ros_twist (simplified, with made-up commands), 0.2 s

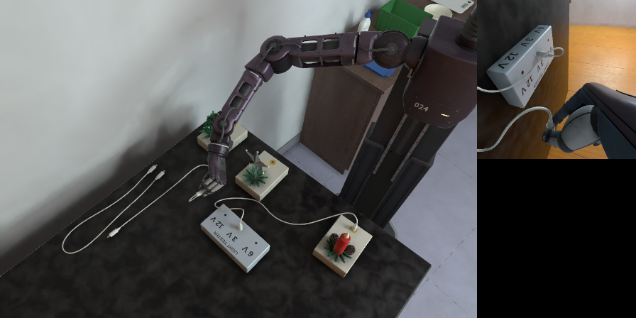R 537 -489 1124, 68 -38 -63, 49 87 0, 2, tips 13 29 105, 13 49 107, 6 37 57, -8 35 51, -18 34 46. Base. Camera 964 -133 2071, -50 -28 -82, -49 87 0

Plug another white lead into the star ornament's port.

twist: {linear: {x: -0.034, y: -0.004, z: 0.067}, angular: {x: 0.30, y: -0.09, z: -0.26}}
gripper: {position: 0.000}
thumb: {thumb_x: 0.000, thumb_y: 0.000, thumb_z: 0.000}
index: {index_x: 0.000, index_y: 0.000, index_z: 0.000}
middle: {middle_x: 0.000, middle_y: 0.000, middle_z: 0.000}
ring: {ring_x: 0.000, ring_y: 0.000, ring_z: 0.000}
little: {little_x: 0.000, little_y: 0.000, little_z: 0.000}
cmd_vel: {linear: {x: 0.000, y: 0.000}, angular: {z: 0.00}}
